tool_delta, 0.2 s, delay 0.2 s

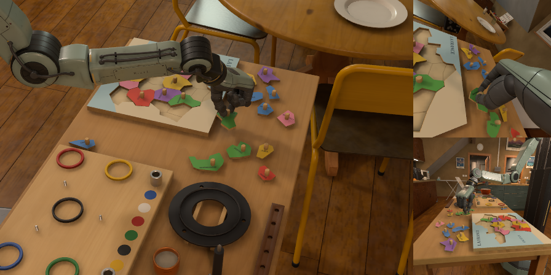R 96 960 1133, 1 100 0, 80 -1 60, 0, tips 19 42 148, 22 68 150, 8 52 84, -14 48 74. Base. Camera 1019, 3 68 73, 100 -4 0

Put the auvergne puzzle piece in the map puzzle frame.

R594466484498500443500t501510497i501491497m500500493r500502495
